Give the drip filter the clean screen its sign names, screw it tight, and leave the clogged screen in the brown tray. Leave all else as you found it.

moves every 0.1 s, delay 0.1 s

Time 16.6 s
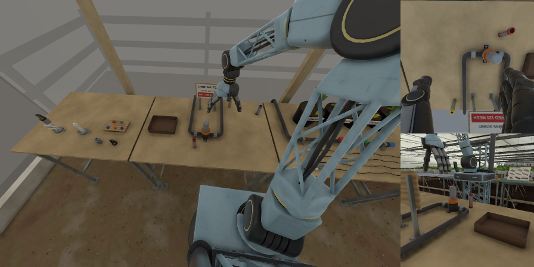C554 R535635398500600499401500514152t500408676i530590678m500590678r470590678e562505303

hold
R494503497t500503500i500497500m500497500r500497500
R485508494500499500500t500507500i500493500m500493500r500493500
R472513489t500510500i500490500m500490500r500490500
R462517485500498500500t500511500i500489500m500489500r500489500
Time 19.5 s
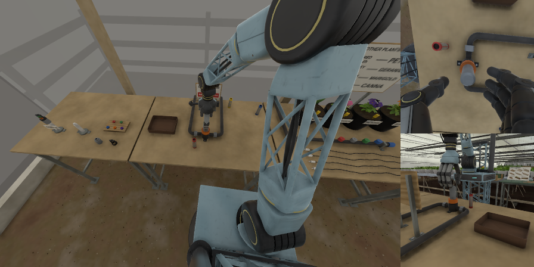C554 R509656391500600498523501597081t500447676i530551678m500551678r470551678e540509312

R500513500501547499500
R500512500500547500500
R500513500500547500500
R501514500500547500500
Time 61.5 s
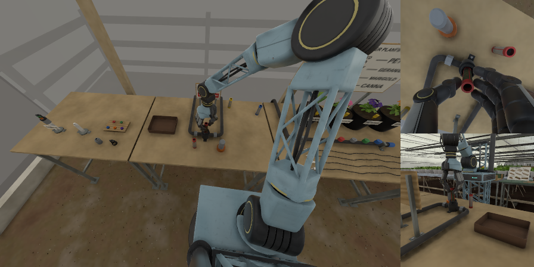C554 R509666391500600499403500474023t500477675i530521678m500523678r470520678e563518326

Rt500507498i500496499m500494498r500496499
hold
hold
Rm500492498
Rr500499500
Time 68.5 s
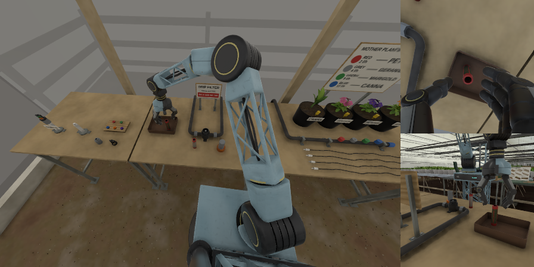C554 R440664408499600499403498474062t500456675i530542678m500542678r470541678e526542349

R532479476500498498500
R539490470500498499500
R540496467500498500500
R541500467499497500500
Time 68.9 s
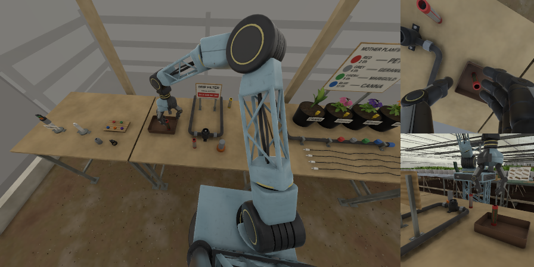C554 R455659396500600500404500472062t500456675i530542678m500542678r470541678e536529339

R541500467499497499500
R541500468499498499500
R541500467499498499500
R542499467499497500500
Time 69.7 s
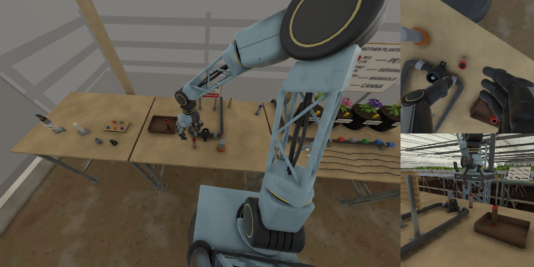C554 R487662370500600500406500465062t500456675i530542678m500542678r470541678e552512318

R509518494
R502512498
hold
hold
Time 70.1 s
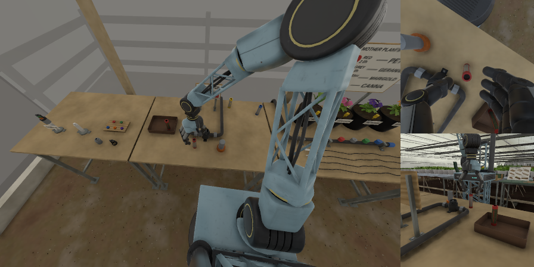C554 R489667368500600499407500464062t500456675i530542678m500542678r470541678e552513320

hold
R501512501t500501500i500499500m500498500r500499500
R502524502t500505500i500495500m500495500r500495500
R501529502t500508500i500492500m500492500r500492500
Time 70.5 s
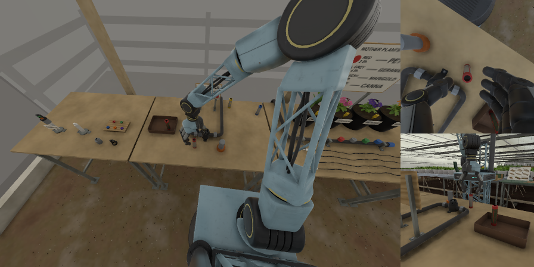C554 R489672368501600499407500464060t500457675i530541678m500540678r470540678e551516324

R501525500t500511500i500489500m500489500r500489500
R500514499t500511500i500488500m500488500r500488500
Rt500511500i500489500m500488500r500488500
Rt500511500i500489500m500488500r500489500
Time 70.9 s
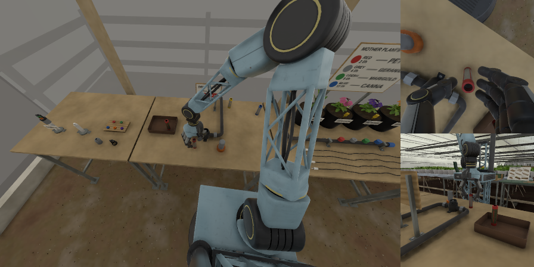C554 R489679368501600499407500464035t500469676i530528678m500528678r470528678e549519328

Rt500511500i500489500m500488500r500489500
Rt500511500i500490500m500495500r500495500
Rt500499500i500495500m500500499r500495500
Rt500501500i500501500m500497499r500500499
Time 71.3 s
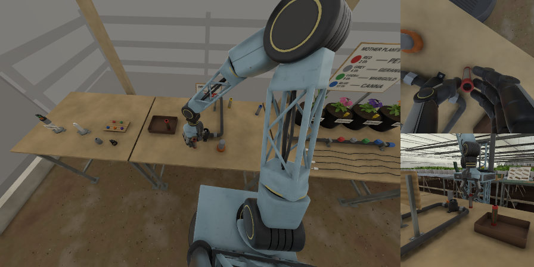C554 R489678369501600499407500464022t500477676i530517678m500523679r470519678e549519328

Rt500503498i500501499m500493498r500499499
Rt500508497i500499499m500492498r500498499
Rt500509497i500497499r500497499
hold
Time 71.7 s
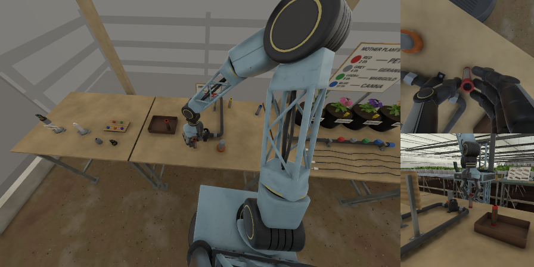C554 R489678369501600499407500464020t500477675i530517677m500521679r470517677e549519328

Rm500492498
Rr500499500
Rm500490497
R500498500
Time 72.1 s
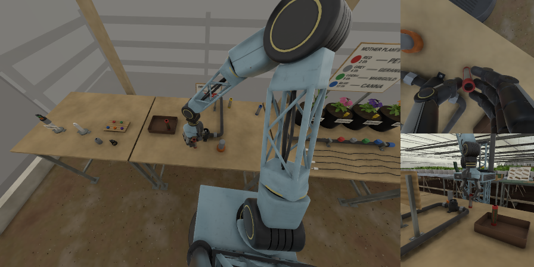C554 R489678369501600499407500464020t500479675i530515677m500522679r470515676e549519328

R500490500
R500479500
R501465500
R502456501
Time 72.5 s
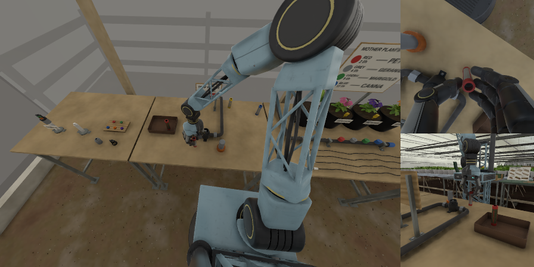C554 R489670368501600499407500464020t500479675i530515677m500522679r470515676e551515322

R504452505500501500500
R509454511499502501500
R518464522498503501500e520494487
R527475532498504501500
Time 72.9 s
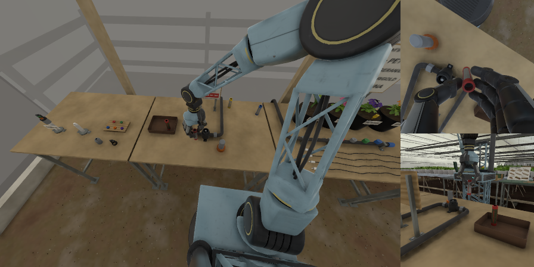C554 R493652373499600499406499466020t500479675i530515677m500522679r470515676e557509312

R532489539498505502500
R532499539498505502500
R528513534498504501500
R521522526499503501500
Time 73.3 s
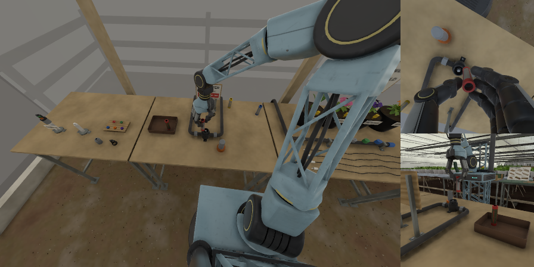C554 R506651388497600496404496473020t500479675i530515677m500522679r470515676e565513317

R512525514500502500500
R505520505
R501512500
hold
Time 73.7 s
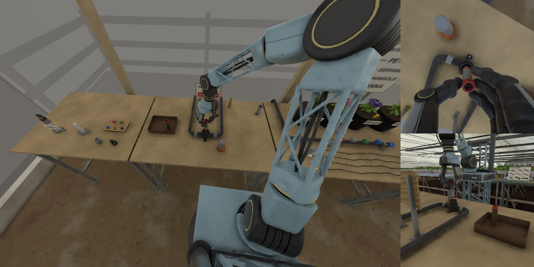C554 R509659392496600495403495474020t500479675i530515677m500522679r470515676e567517324

hold
hold
hold
R500501500501500501500
R500502500
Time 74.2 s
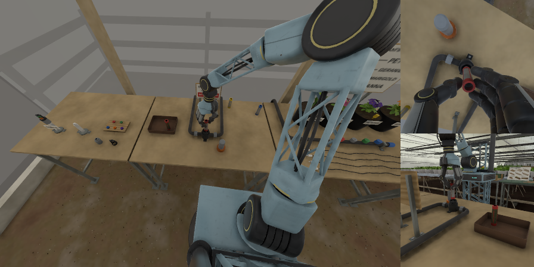C554 R509659392497600496403496474020t500479675i530515677m500522679r470515676e567517323

R500503500501500501500
R500504501501500501500
R500505500
R501505500
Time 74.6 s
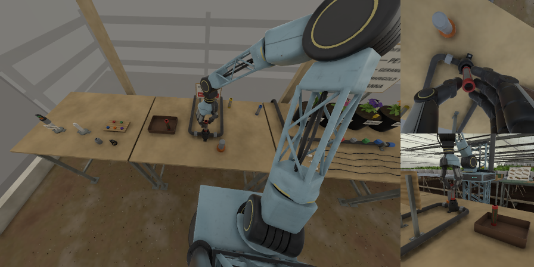C554 R509661392495600497404495474020t500479675i530515677m500522679r470515676e567517324

R500505500
R500505500
R500506500
R500506500
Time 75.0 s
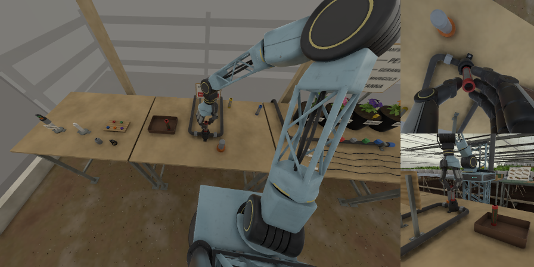C554 R509663392495600497404495474020t500479675i530515677m500522679r470515676e567518325

R500505500
R500505499
R500505499
R500505500
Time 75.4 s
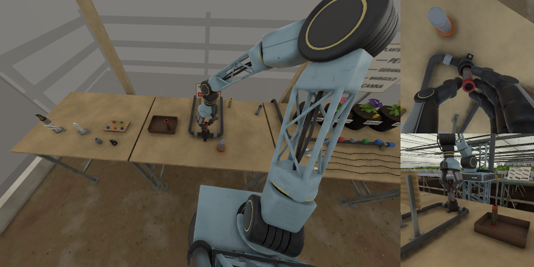C554 R509666392495600497404495474020t500479675i530515677m500522679r470515676e567519327

Rt500505499i500499500m500489496r500499500
R500500500
hold
hold
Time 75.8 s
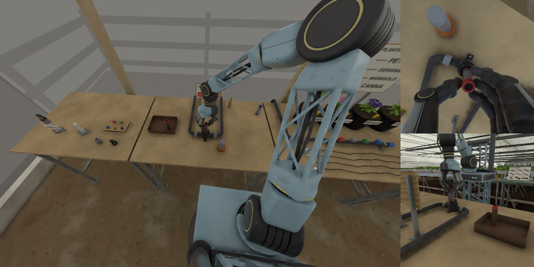C554 R509666392495600498404495474020t500478675i530515677m500522679r470514676e567519327

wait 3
Rt500506498
Rt500503499m500495499
Rt500499500m500500501
Ri500501500m500501500r500501500
Rt500499500
Rt500499500i500502500m500501499r500502500
Rt500498500i500503500m500501499r500503500
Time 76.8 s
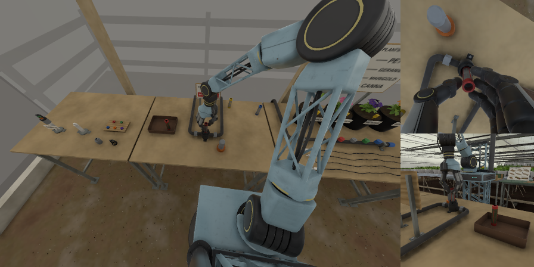C554 R509666392495600498404495474024t500477676i530516677m500524679r470515676e567519327

Rt500494500i500507500m500505499r500507500
Rt500491500i500512501m500508500r500512501
Rt500489500i500515501m500510500r500515501
Rt500488500i500515501m500510500r500515501
Rt500487500i500514501m500511500r500514501
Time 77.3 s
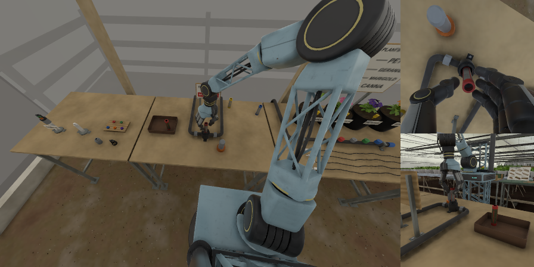C554 R509666392495600498404495474041t500468676i530528678m500532678r470528677e567519327

Rt500487500i500513500m500511500r500513501
Rt500487500i500513500m500512500r500513500
Ri500510500r500510500
hold
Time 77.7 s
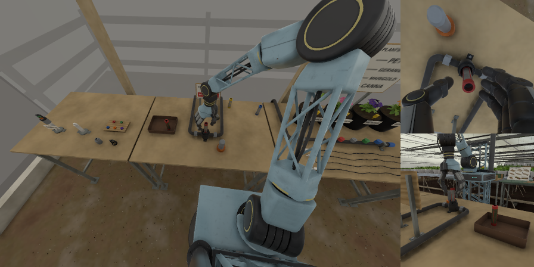C554 R509666392495600498404495474068t500454676i530544678m500545678r470543678e567519327

hold
hold
hold
R500492499
R499481499500500498500
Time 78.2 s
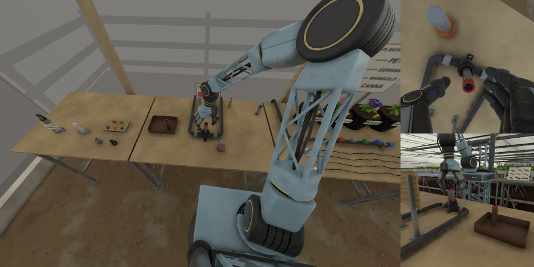C554 R509666392495600497404495474074t500450676i530548678m500548678r470547678e567519326

R501469496501498497500
R504462492502495496500
R511470487501490496500
R517486481500485498500
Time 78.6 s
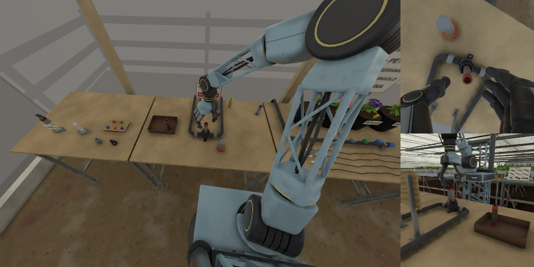C554 R510653390499600500405499470075t500450676i530548678m500548678r470547678e565512315

R521500479500482499500
R523502478500481500500
R522502477499481500500
R522503478499481500500
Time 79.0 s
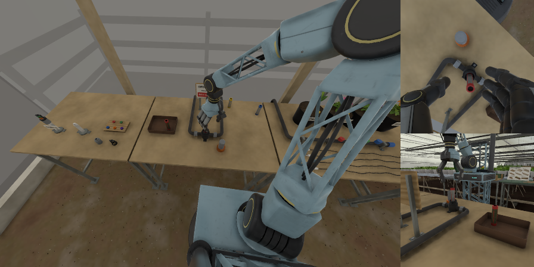C554 R519652381500600500416500446075t500450676i530548678m500548678r470547678e570508307

R522502478500481500500
R522501477500482500500
R521504478499482500500
R519509480499481500500
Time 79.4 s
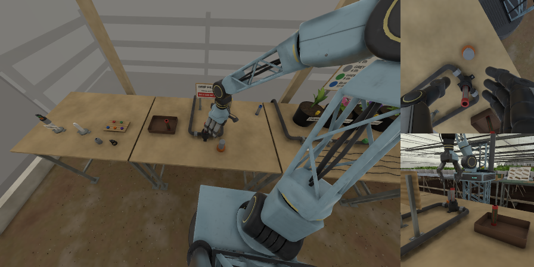C554 R527653371500600500434500425075t500450676i530548678m500548678r470547678e574505299

R516518484500481500500
R511527488500483500500
R506531493499486500500
R503527497500490499500
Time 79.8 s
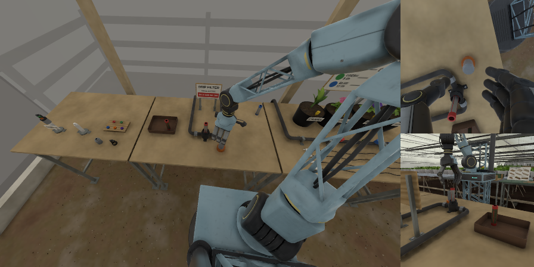C554 R533661365500600499456499410075t500450676i530548678m500548678r470547678e580508302

R501517499500494499500
hold
hold
hold
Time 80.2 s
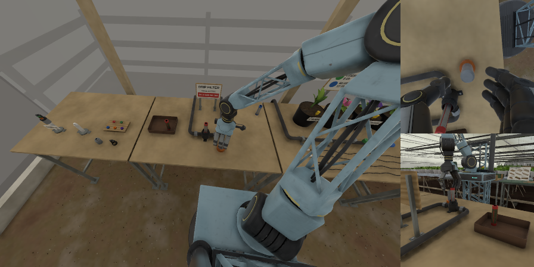C554 R534667364501600499463499407075t500450676i530548678m500548678r470547678e580510306

R500502500t500501500
R501513500t500504500i500496500m500496500r500496500
R502524500t500507500i500493500m500493500r500493500
R501528500t500510500i500489500m500489500r500489500
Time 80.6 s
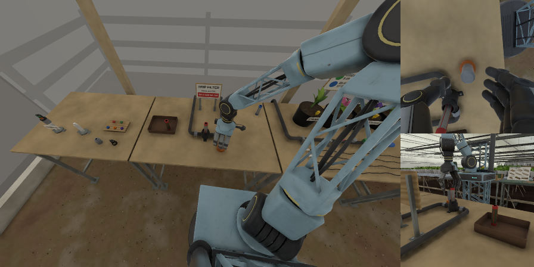C554 R534671364501600499462499407072t500451676i530547678m500547678r470546678e581512311

R501524500t500512500i500488500m500488500r500488500
R500514499t500512500i500488500m500488500r500488500
Rt500512500i500488500m500488500r500488500
Rt500512500i500488500m500488500r500488500
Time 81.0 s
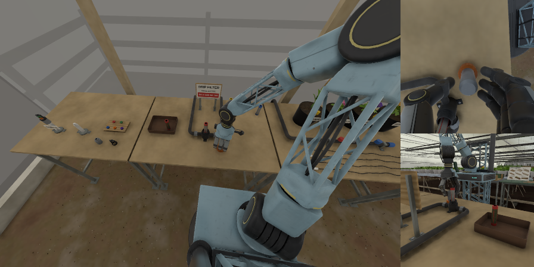C554 R534679364501600499462499407046t500463676i530533678m500533678r470533678e580515316

Rt500505500i500498500m500498500r500499500
Rt500504499i500498499m500498499r500498499
Rt500506498i500498499m500496498r500498499
Rt500509497i500495499m500492498r500495499
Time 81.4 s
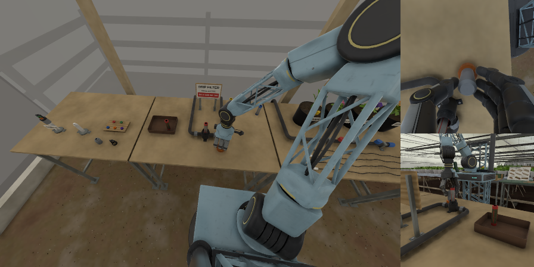C554 R534679364501600499462499407035t500470676i530527678m500529678r470527678e580515316

Ri500496499
Rt500509498i500496499m500491498r500496499
Ri500497499m500490497r500497499
Rm500489497
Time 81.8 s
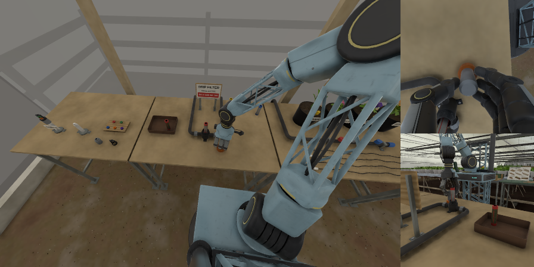C554 R534679364501600499462499407032t500473675i530522677m500529679r470522677e580515316

Ri500498500m500488497r500498500
hold
hold
R500489500500499500500
R500476500500497500500
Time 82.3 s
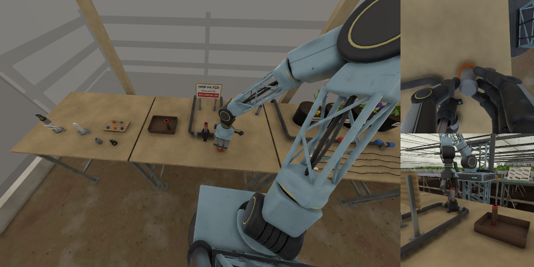C554 R534679364501600499463499407032t500473675i530520677m500529679r470520677e580514315

R501463500501492500500
R500456500500486501500
R500453501500483501500
R500453501499482500500
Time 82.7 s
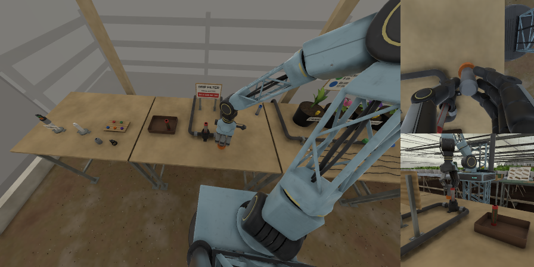C554 R534663364500600500476500403032t500473675i530520677m500529679r470520677e582508300

R498454502499482500500e498487467
R496456504499482500500e498490472
R491462509499481500500
R486469515499481500500
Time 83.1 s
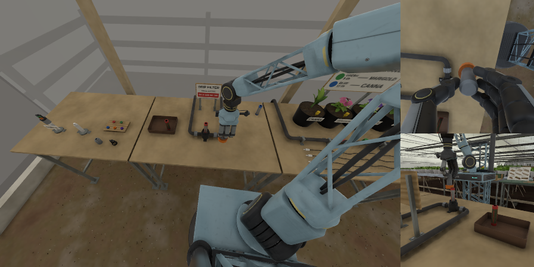C554 R533644366501600499502499400032t500474675i530520677m500529679r470519677e582504289

R480478522499482500500
R474486527499482500500
R470493530499483500500
R469498532499484499500
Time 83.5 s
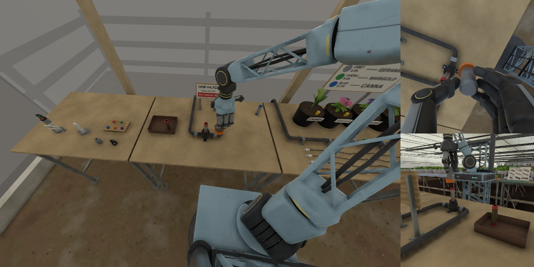C554 R524636375501600498528498404032t500473675i530520677m500529679r470519677e586509301

R468500532499484499500
R467501533500484499500
R473505528500487500500
R483511516500492500500
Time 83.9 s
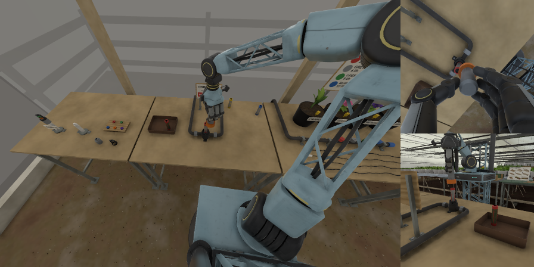C554 R511636389503600497549495413032t500473675i530520677m500529679r470519677e585519320

R493512507
R499506502501499500500
R500501500
hold
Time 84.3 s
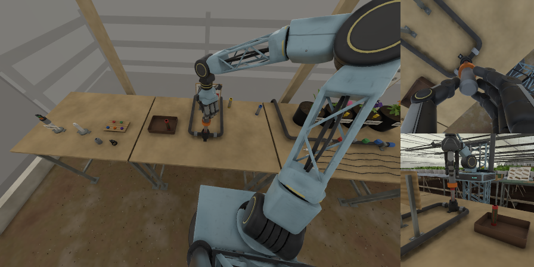C554 R508640392503600496554495416032t500473675i530520677m500529679r470519677e584521324

hold
hold
hold
hold
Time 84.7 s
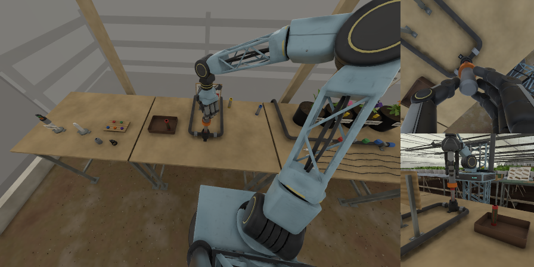C554 R508640392503600497554495416032t500473675i530520677m500529679r470519677e584521324

Ri500499500m500487497r500499500
R500502500
R500506500500500501500
R500511500
R501513499
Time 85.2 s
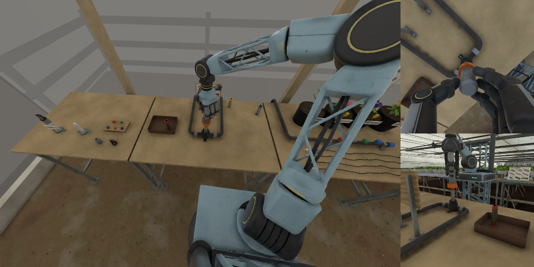C554 R508642392503600497554496416032t500473675i530519677m500529679r470519677e585522325

R500516499
R500521500
R500527500
R500529500
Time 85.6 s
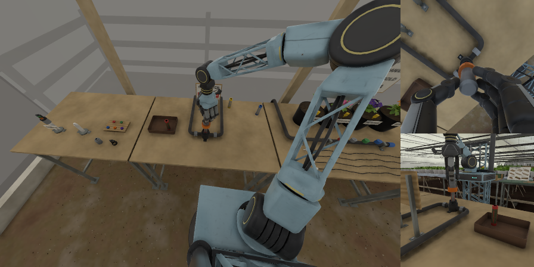C554 R508650392503600496554496416032t500473675i530519677m500529679r470519677e584525329

R500525499
R500518500
R500512500
R500509500
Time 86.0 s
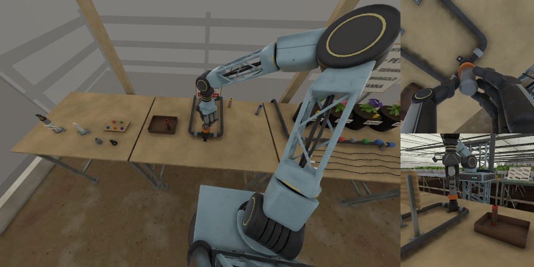C554 R508659392503600496554496416032t500473675i530519677m500529679r470519677e584529333

R500506500
R500503499
hold
hold
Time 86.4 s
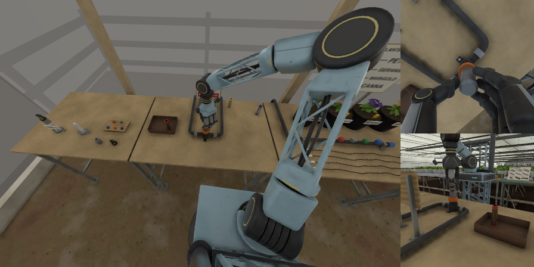C554 R508662391502600497554496416032t500473675i530519677m500529679r470519677e584529334

hold
R501500501
R501501501
R501503500
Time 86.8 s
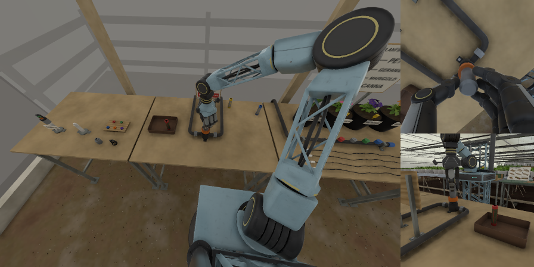C554 R508662392502600497554496416032t500473675i530519677m500529679r470519677e584529334

R500504499
R500504500t500508498m500486496
R500504500
hold
